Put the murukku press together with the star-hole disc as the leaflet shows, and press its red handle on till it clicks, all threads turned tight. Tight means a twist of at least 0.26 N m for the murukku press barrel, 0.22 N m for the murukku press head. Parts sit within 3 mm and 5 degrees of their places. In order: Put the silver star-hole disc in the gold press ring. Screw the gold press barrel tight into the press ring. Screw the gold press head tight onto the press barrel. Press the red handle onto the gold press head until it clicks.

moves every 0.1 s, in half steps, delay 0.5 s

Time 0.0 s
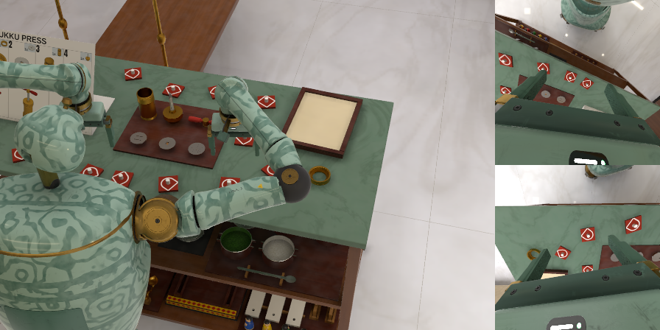C548 R481833558500600500400500505110e517797496 L387814549500600500400500506110e314758548

hold
B501497497
B503491488
R503500499 L503500499 B505482475
B507472462
B509463451
B511456441
B512450433
B513445427
B513441422
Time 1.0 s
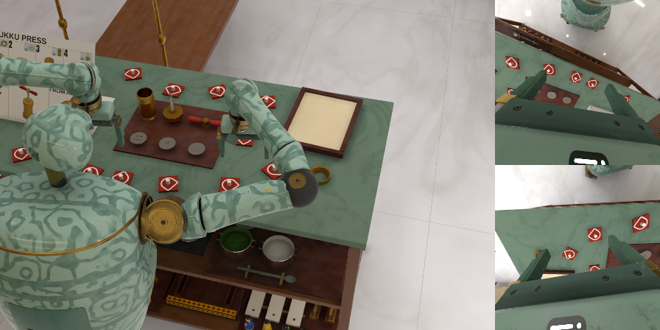C548 R490833554500600500400500510110e522797492 L396814550500600500401500511110e321758551

B513440420
B513441421
B513443424
B513446428
B512451435
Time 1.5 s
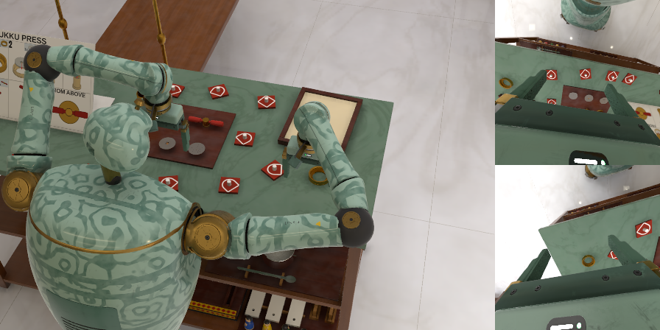C548 R540833524500600500407500536110e555797455 L448814545500600500407500536110e379758567

B510458444
B509466455
B507475467
B504484479
hold
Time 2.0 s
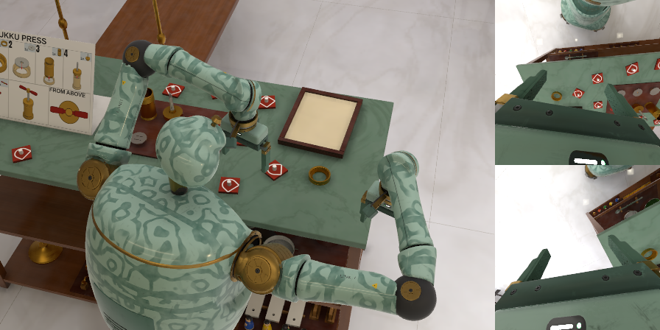C548 R581833482499600500420499559110e576797411 L498814526500600500420500560110e436758566

hold
hold
hold
hold
hold
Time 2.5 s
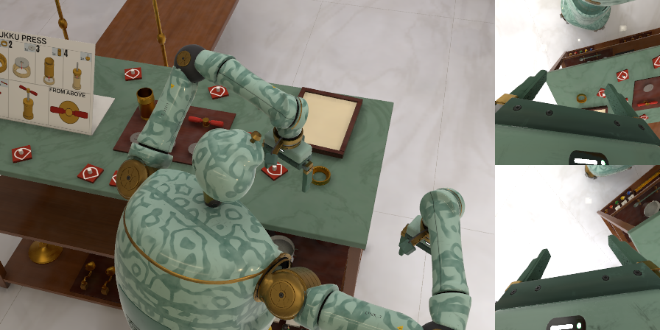C548 R594833462499600501426499568110e581797392 L516814515500600500427499568110e459758561

hold
hold
hold
L497500501
L489502511
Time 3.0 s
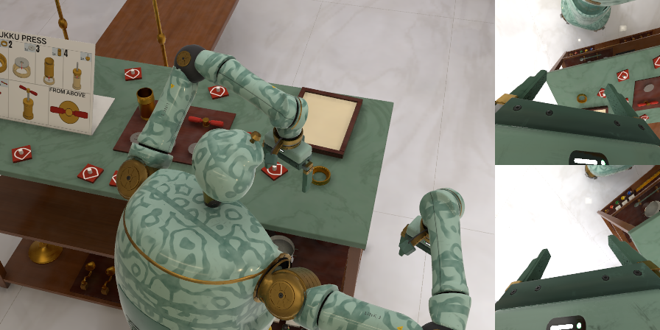C548 R593833462500600500426500568110e581797393 L516814515500600500427500568110e459758561

L478506521
L461514542
L445520560
L427526576
L418532587
L414534592
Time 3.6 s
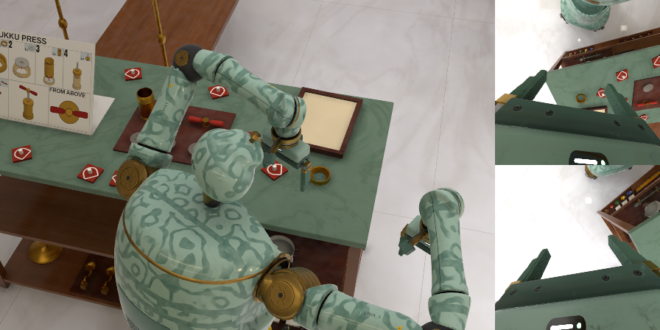C548 R593833462500600500426499568110e581797393 L513814518500600500427500568110e456759563

L414534592
L415536590e389562538
L415538590e389568528
L415540590e387572516
L415540590
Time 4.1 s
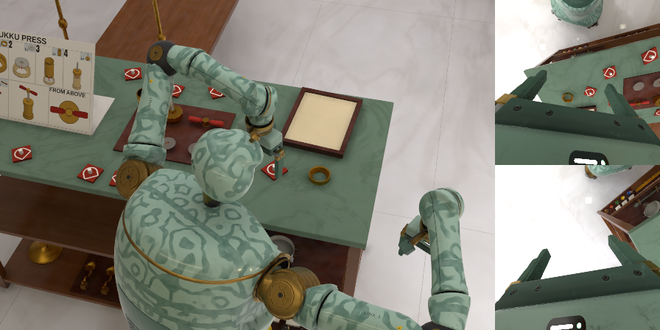C548 R593833462500600500426499568110e581797393 L495822538501600500427501568110e434767578

L417542591
L417544591502500501462
L418546589
L418548589
L419550590
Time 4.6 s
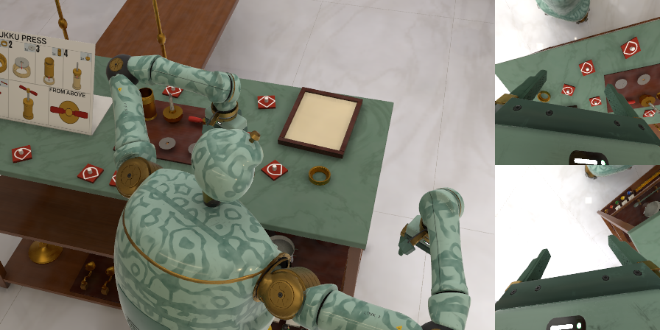C548 R593833462500600500426499568110e581797393 L473832562501600500427501568110e404786584

L419552590
L420556588
L422562584
L425570582
L429576577
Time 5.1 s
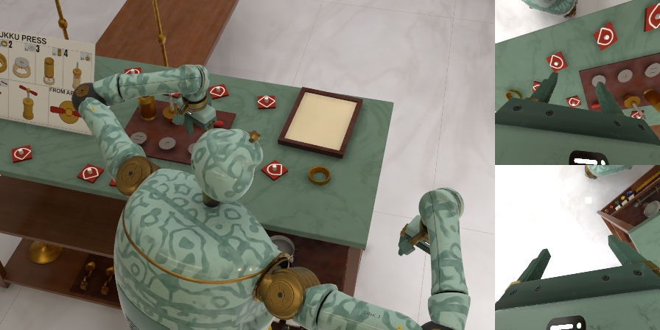C548 R593833462500600500426499568110e581797393 L452844585501600500427501568072e380803576

L442578562
L457574545
L476558527
L488540512
L498520506
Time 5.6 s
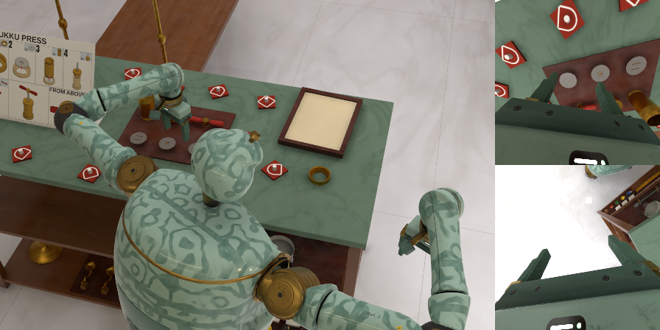C548 R593833462500600500426499568110e581797393 L432862607500600499427501568072e370811568

L499508502
hold
hold
hold
hold
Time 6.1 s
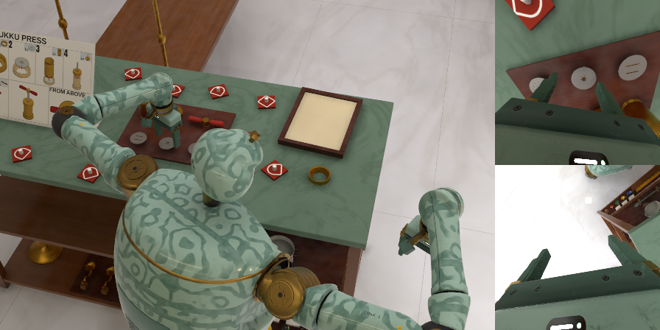C548 R593833462500600500426500568110e581797393 L426875613500600500427500568072e370812568

L498498499
L498496499
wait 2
L500500500
hold
L498502506
L493504512
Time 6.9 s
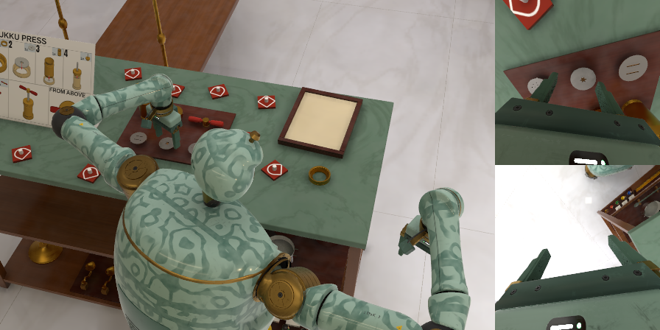C548 R593833462500600500426500568110e581797393 L426875613500600500427500568072e369812568

L491506516
L493508512
L495514507
L497520503500500500500
L498522499
L500520500
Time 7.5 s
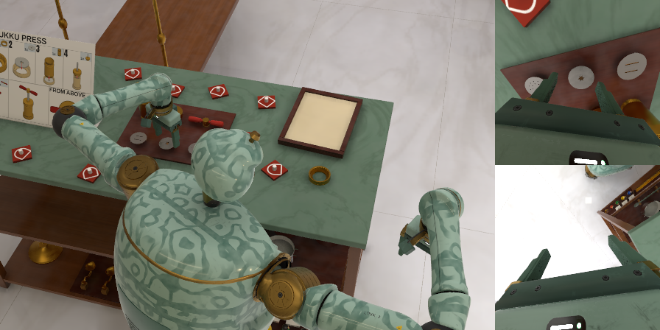C548 R593833462500600500426500568110e581797393 L425876615500600500427500568072e370812568

L500512500500500500500
L501506498
L501502498
hold
hold
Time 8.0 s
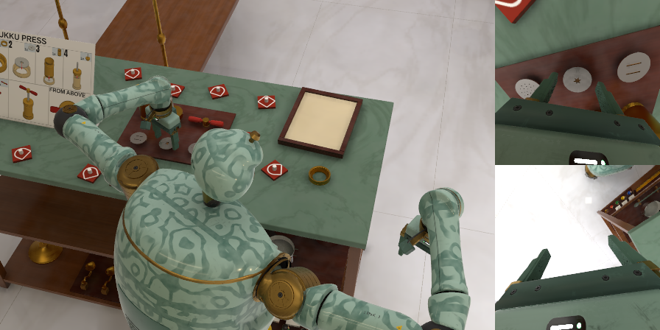C548 R593833462500600500426500568110e581797393 L424881617500600500427500568072e371812569

L500498500500500500476
hold
hold
hold
hold
L498500499500500500494
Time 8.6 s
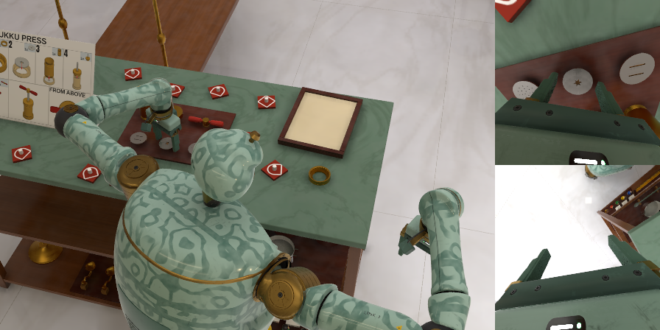C548 R593833462500600500426500568110e581797393 L425882617500600500427500568069e371812569

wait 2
R500500511502506501500 L501484498
R501502524502512501500 L505468498
R502504546504520502500 L534460490
R502508568507530503500 L569460481
R497514592512538507500 L600468472
R491522611515540511500 L620474465e567474552
R482528622517540516500 L628480462e583466556
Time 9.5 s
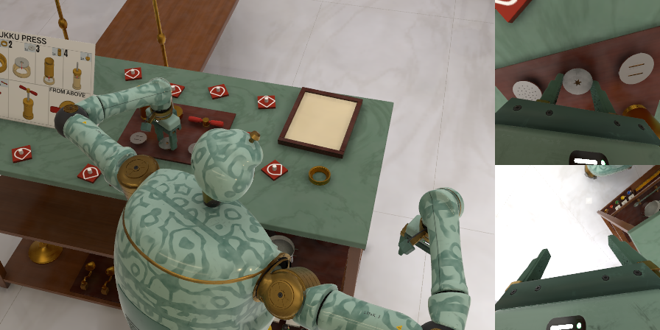C548 R593833463499600501427499569110e582796393 L425881616500600500427500568053e371812569

R473534627518540518476 L628484462e595466552
R464540628521540524500 L628488462e602470547
R455540631521540528500 L631490461
R446544629521542533500 L631492461
R440544629521542539500 L631492461
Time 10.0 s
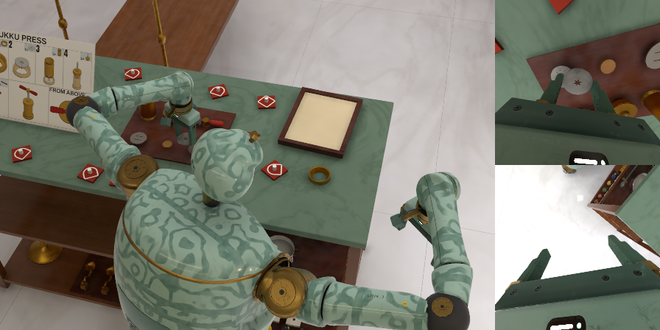C548 R592837487494599509452489587110e587789411 L448871610499600500427500568053e385806580

R435546625520542545500 L633494462
R431544619519544549500 L633496462
R431544614515546554500e499552565 L633498462
R431544608513546557500e496560563 L630498463
R437544600511550563500 L632500464
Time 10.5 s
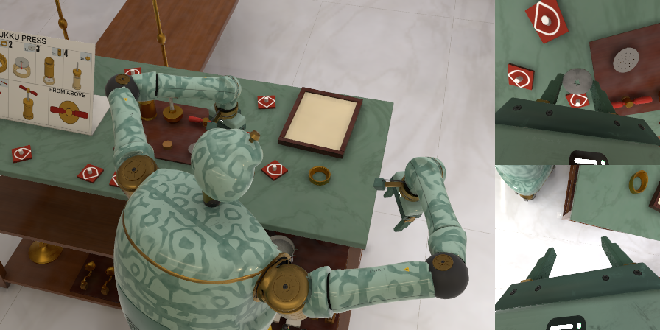C548 R580848521476593529492468594086e591793434 L482869600499600500427499568053e415800590

R443542591508550564500e490596539 L630504463
R454542574505546561500e486608524 L618508466
R465538559503542555500e482596517 L599510474
R479528539502532542500e484570508 L569514481
R486518524500520526500e488552504 L540516488
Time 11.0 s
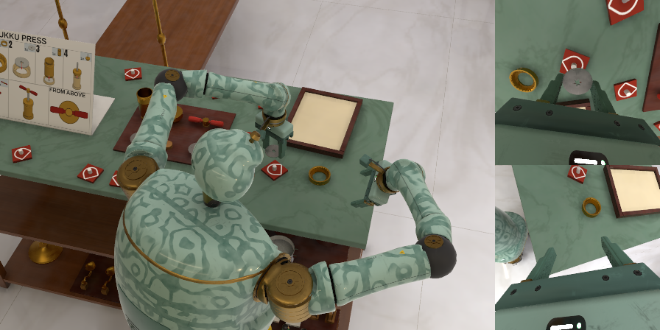C548 R562860551453571553545468583086e590808451 L517868590499600499427500568053e449799587

R494508510501510513500e494530500 L519508497
R497502503e498512499
Re499502497
L497500501
hold
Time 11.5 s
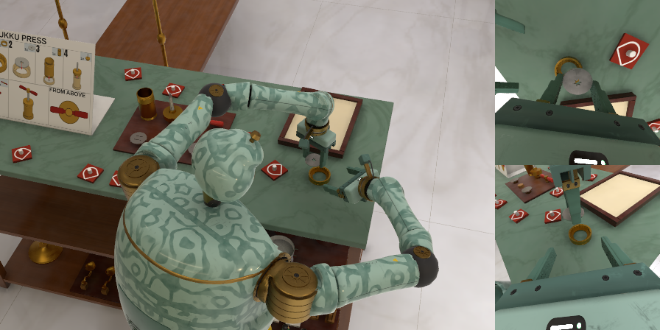C548 R553870567448546572580497560086e586829456 L542871582499600500427500568053e471804576

hold
hold
hold
R498496499
hold
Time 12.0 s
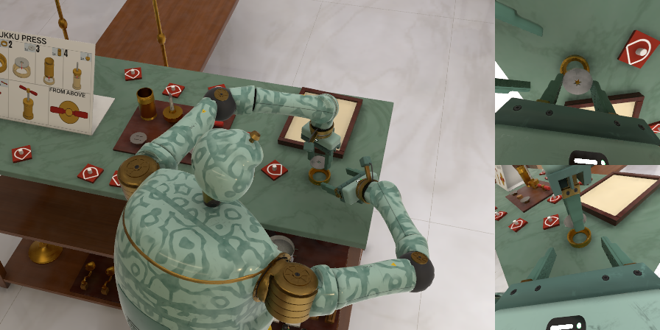C548 R553871567448544573582500558086e586830456 L543872582500600500427500568053e472805576

hold
hold
L502512494
L506524490
L506532490
L502530494
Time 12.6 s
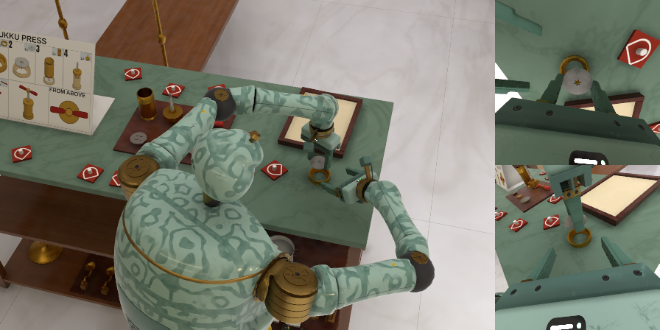C548 R552870568448544573582500558086e586830456 L543873582500600500427500568053e472805576

L499526497
L500520500
L500514500
L500506500
L498502499
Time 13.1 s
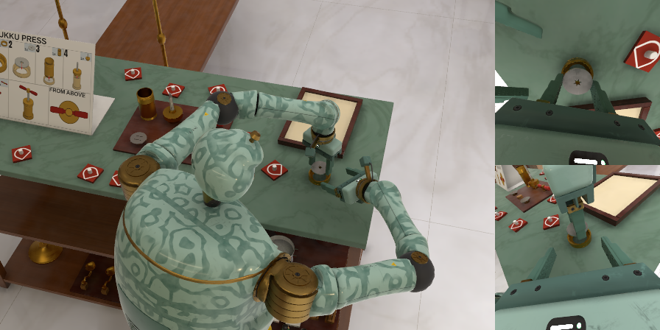C548 R553870568448544573582500558086e586830456 L544878581500600500427500568053e473807575

L498500499500500500510
hold
hold
hold
hold
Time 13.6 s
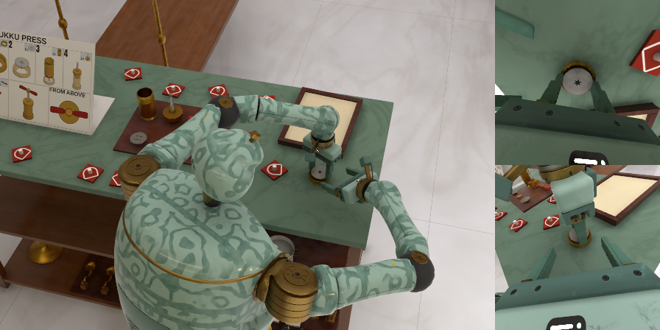C548 R553870568448544573582500558086e586830456 L545882581500600500427500568053e474810574

hold
L499484497500498500500
L496466500500496500500
L481442509500492500500
L461428521500490500500e460444524
L432424534500488500500
L405432547499486502511
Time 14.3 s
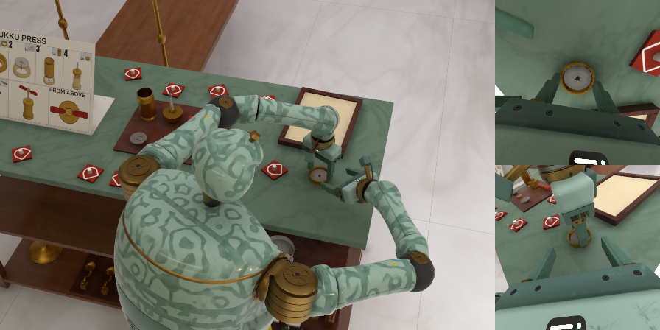C548 R553870568448544573582500558086e586830456 L544882581500600500427500568063e473810574

L388444555499486502500
L382454560499488502500
L382464560499488502500
L380468561499486502500
L379472562499486502500
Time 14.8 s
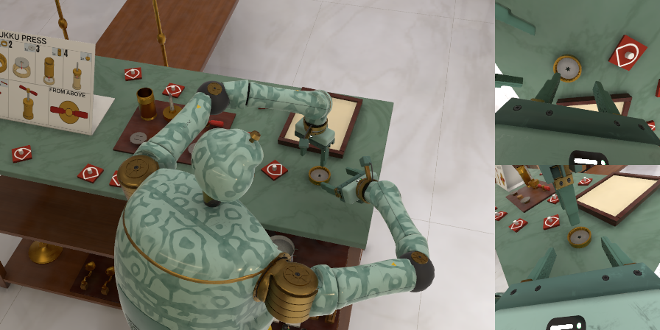C548 R553870567448544573581500558086e586830456 L534866586501600500421500562063e459797582

L380476561499486502500
L377480562499486502500
L377484562499488502500
L377486562499488502500
L379488562499486502500
